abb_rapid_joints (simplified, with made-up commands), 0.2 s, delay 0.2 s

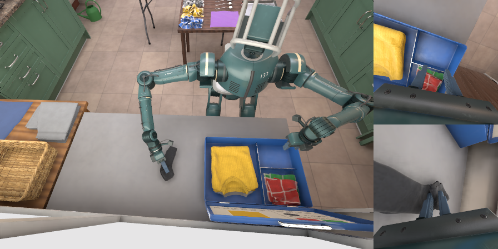R joints 86 81 -105 93 121 -27 -133, 532 -410 807, 64 39 -66, 55 35 75, 14. L joints 99 45 -79 105 -79 104 -112, 431 186 965, 0 -1 -100, -10 100 -1, 41. Torso joints 278. Base. Camera 723 -242 1725, -46 -7 -89, -7 100 -5
T_ROB_R: MoveAbsJ [85.5,80.9,-104.9,92.8,120.8,-27.1,-132.9], v10, fine, tool0;
T_ROB_R: g_MoveTo 13.7;
T_ROB_L: MoveAbsJ [98.7,45.1,-78.8,105.3,-78.8,104.3,-112.2], v10, fine, tool0;
T_ROB_L: g_MoveTo 41.2;
Set_torso [278.2];
Set_base [0.0,0.0,0.0];

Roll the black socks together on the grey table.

T_ROB_R: MoveAbsJ [85.4,81.3,-104.8,93.2,120.8,-27.2,-133.0], v20, fine, tool0;
T_ROB_R: g_MoveTo 17.7;
Set_base [0.0,0.1,0.0];
